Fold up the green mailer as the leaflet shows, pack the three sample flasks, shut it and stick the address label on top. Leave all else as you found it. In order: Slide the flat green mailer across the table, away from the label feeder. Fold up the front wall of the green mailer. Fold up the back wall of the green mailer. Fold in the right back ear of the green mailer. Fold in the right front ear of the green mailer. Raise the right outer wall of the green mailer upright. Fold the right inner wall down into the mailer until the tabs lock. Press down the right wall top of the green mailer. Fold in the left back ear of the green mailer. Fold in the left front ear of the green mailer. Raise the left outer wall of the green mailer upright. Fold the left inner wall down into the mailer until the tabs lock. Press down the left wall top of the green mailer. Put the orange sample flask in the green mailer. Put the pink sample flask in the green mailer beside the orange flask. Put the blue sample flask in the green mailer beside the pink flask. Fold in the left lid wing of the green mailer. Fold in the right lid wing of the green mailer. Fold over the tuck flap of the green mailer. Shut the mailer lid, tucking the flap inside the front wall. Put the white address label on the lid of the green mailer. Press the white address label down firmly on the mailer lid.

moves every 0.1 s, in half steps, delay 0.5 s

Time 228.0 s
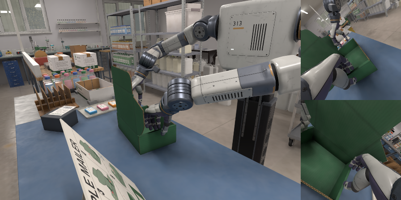C520 R475580455501600499415500447048t515515625i521578626m504578626r488579622l473581609e512527551 L504583400490599514546517413022t515472624i521434626m504438622r487433622l472431609e591519347

R498488511501488498500 L497502503m499484505
R500490510501486498500e505478511 L500478500t500512500i500488500m501493497r500489500l500489500
R503490512502486500500 L510454489500498498500t500513500i500486500m502499495l500488500
R505490511504486499500 L532444472503492497500i500490500m501501496r500490500
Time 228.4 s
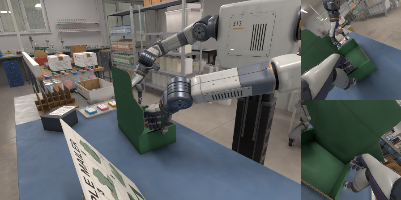C520 R475577456501600499416501446054t515512625i521581626m504581626r488582622l472585609e512525551 L505583400492599513547516413022t515472624i521434625m504437625r487433622l472431609e591518347

R502494510504486499500 L559454455507486496500
R502496510501486498500 L580470440511478495500m500501499
R502496510501488498500 L589478435513476495500
R503494512501488498500 L588478438513476493500
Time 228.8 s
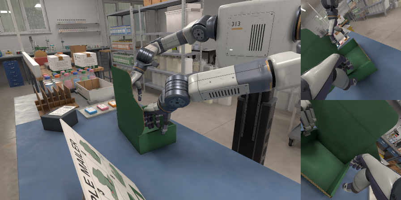C520 R475575458503600500421502439059t515509625i521584626m504584626r488584622l472587609e512521553 L504581400493599513547514413039t515478625i521428625m503420629r487427622l472425609e590517347

R501494512504488499500 L581480444511478493500
R501494512504486499500 L570484450509482494500
R500496510504486499500 L558488457507484496500
R500496508501490498500 L538492470505490497500
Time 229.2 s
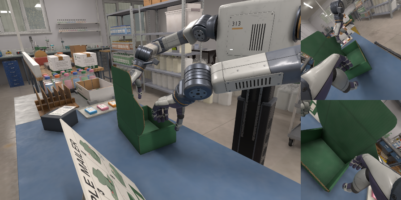C520 R476573460504600502427504432060t515509625i521584626m504584626r488585622l472587609e514520555 L516572391494598517556517419049t515485624i521421625m504421625r487421622l472419609e602510337

L519496485
R500500502500498500500 L505500497
L499502502500500500500
L498502500
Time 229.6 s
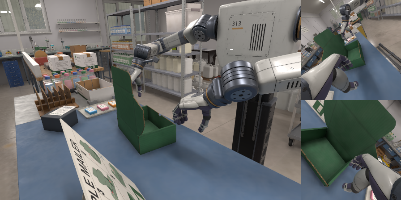C520 R476572462504600505433506426060t515509625i521584626m504584626r488585622l472587609e516521557 L531569381495597523568520429049t515485624i521421625m504422625r487421622l472419609e622507329

hold
hold
hold
L500500500
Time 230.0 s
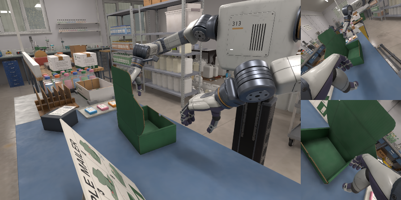C520 R476571463504600505436507424060t515509625i521584626m504584626r488585622l472587609e517521557 L535568378495597524570521432049t515485624i521421625m504422625r487421622l472419609e629507327

R505500503 L502498501
L504498501
R505498503
hold
R500500500
